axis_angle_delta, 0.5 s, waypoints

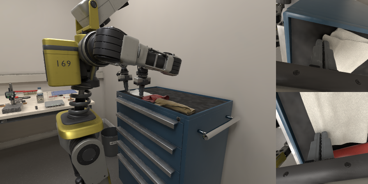R 405 103 417, 3 14 -99, 100 2 3, 2. L 405 314 417, 4 -13 -99, 100 2 4, 2. Base. Camera -117 -626 614, 55 81 -20, 83 -56 0

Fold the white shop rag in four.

right position: 1.8 0.0 3.5; gripper: 0.3
left position: 1.4 0.3 3.5; rotation: 0.24 0.25 0.94 0.2; gripper: 0.3
base: 0.0 0.0 0.0
